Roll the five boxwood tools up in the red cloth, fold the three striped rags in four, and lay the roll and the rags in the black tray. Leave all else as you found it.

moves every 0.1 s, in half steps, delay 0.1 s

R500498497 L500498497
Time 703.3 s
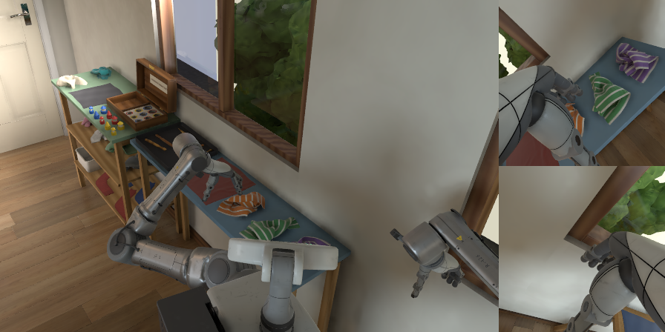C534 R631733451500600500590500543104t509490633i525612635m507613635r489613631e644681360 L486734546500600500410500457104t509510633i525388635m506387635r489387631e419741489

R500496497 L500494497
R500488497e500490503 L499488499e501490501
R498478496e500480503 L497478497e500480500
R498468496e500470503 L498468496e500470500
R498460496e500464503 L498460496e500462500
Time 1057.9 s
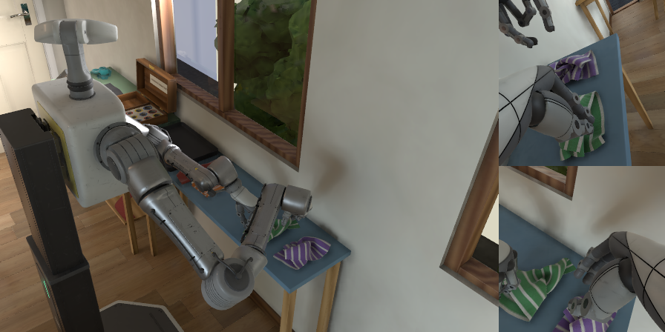C534 R542747533473594520560500580031t515527634i525575636m507574635r489543571e494709427 L509772551503600499410503543000t517458635i525448635m507445635r489456566e414724617

hold
Lt501496499r500500502
Lt501497499i501497501m500499500
Lr500500501
Lr500500501
Lt501497499i500499500m500501500
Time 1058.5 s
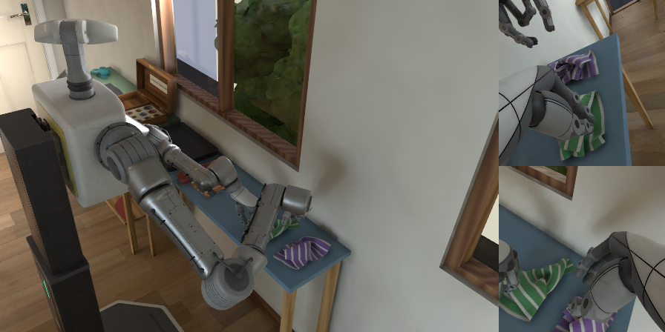C534 R542747533473594520560500580031t515527634i525575636m507574635r489543571e494709427 L509772551503600499410503543000t517457635i525446636m507445636r489456571e414724617

Lt501497499
hold
Li501498500
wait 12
Lt501497499
hold
hold
Li501497500
Lm500500499r500500499
hold
Lt501496499
hold
Lt501495498
hold
Lr500500499
Lt501494499i500498500m500501500
Lr500500498
Lt501495498r500499498
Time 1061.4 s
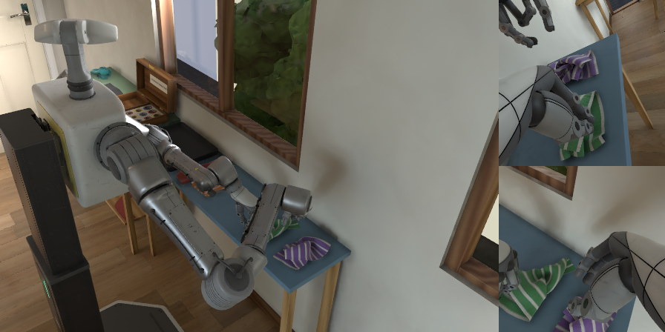C534 R542747533473594520560500580031t515527634i525575636m507574635r489543571e494709427 L509772551503600499410503543000t517457635i525447635m507446635r489456569e414724617

Lt501497498i501497500r500500499
Li501497500
Lt501494498i501498500
L497498500500498500500t501497499i502492502m500498500
L496498499500496497500t498511501i503482503m501485502r500500501
L494498500500494494500t495528501i503466502m501470502r500500503
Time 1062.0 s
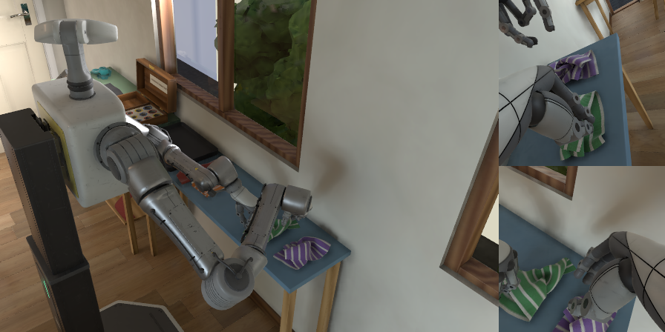C534 R542747533473594520560500580031t515527634i525575636m507574635r489543571e494709427 L509772551503600499409503542000t517457634i526447635m507446635r489456568e414724616

L493498499500492494500t495533499i502466499m500470500
L492500501499488492500i500477498m499480499
L489500498501484487500i498489498m499488499
L487498499500480484500t499503500i498496499
L486498498500478484500
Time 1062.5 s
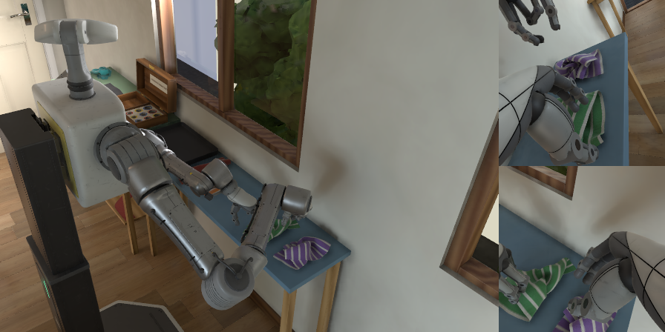C534 R542747533473594520560500580031t515527634i525575636m507574635r489543571e494709427 L508773551510600499406509534064t512490633i528409637m507411636r489456571e409730613

L486502498500476484500
L486502495500474482500t500499500i499501500
L484502497502472480500
L484502497502470480500
L484502497500470479500e457532446
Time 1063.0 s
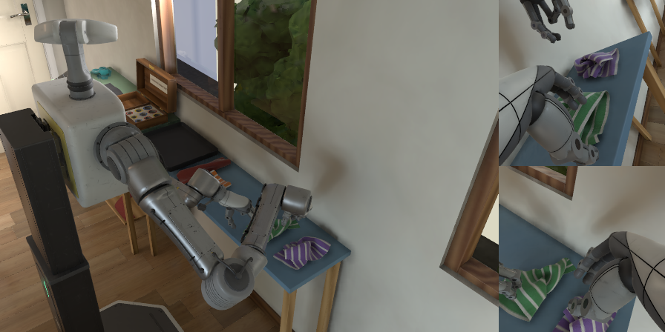C534 R542747533473594520560500580031t515527634i525575636m507574635r489543571e494709427 L505773550524597503404524512066t512490634i525408636m507408636r489456571e397740603

L484502497500470479500
L484504497500472479500
L486504498502472480500
L484504497502472480500
L487502497500474482500
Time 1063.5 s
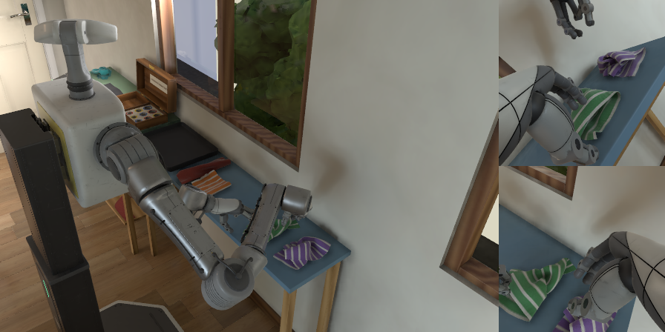C534 R542747533473594520560500580031t515527634i525575636m507574635r489543571e494709427 L503773550540591512410541487065t512490634i525409636m507408636r489456571e386747588

L487502497502476483500
L489502498500478484500
L490504496501482487500e499500480
L491504498501484490500e507498493
L493502499499488492500e511496499
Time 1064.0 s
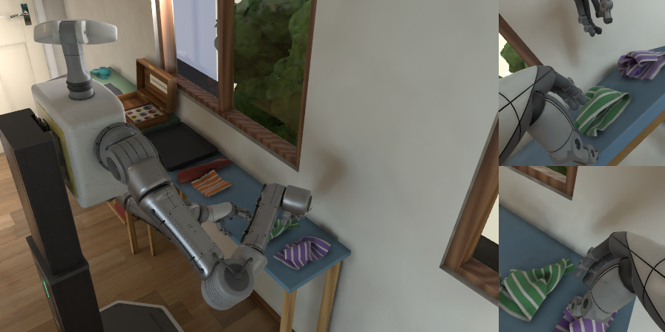C534 R542747533473594520560500580031t515527634i525575636m507574635r489543571e494709427 L500774549549585522421553469065t512490634i525409636m507408636r489456571e381749578

L494502500500492494500e512496505
L496504499501496496500
L497508500
L499512501
L499518501
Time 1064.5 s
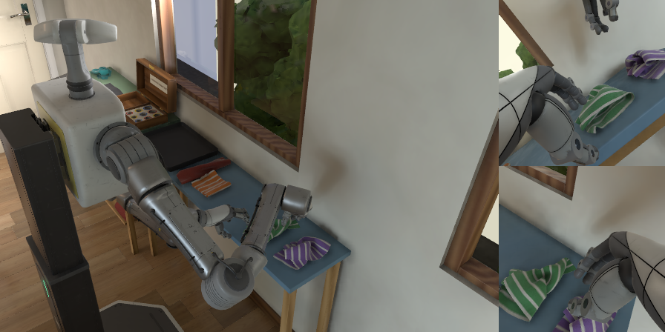C534 R542748533473594520560500580031t515527634i525575636m507574635r489543571e494709427 L500775549552582525426558464065t512490634i525409636m507408636r489456571e383749579

L499524501
L499526501e509498502
L499526501e510498504
L499524501
L499522501
